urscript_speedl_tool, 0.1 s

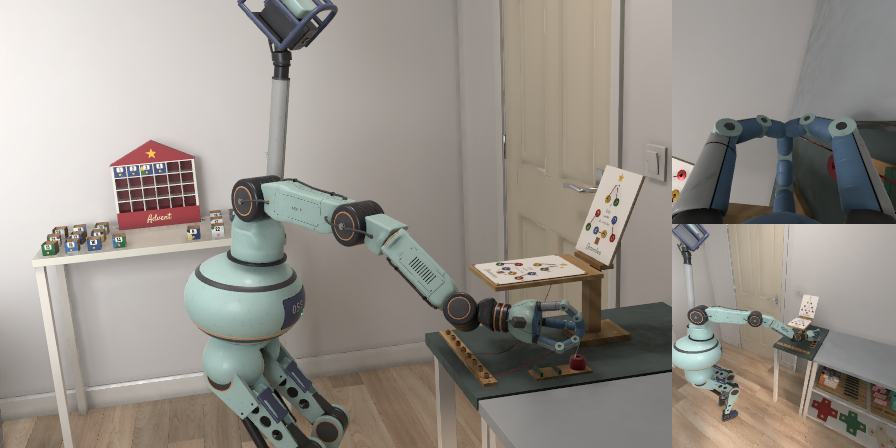R 457 613 1493, 90 5 -42, 4 98 20, 0, tips 0 -5 133, 7 4 133, -6 5 133. Base. Camera 1517, -2 24 97, 100 7 0

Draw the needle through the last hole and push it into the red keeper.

speedl(in_tool([0.000, 0.000, 0.000, 0.00, 0.00, 0.00]), a=5)
rq_move(255)
set_thumb([0.000, 0.000, 0.000])
set_index([0.000, 0.000, 0.000])
set_middle([0.000, 0.000, 0.000])
set_base([0.000, 0.000, 0.00])
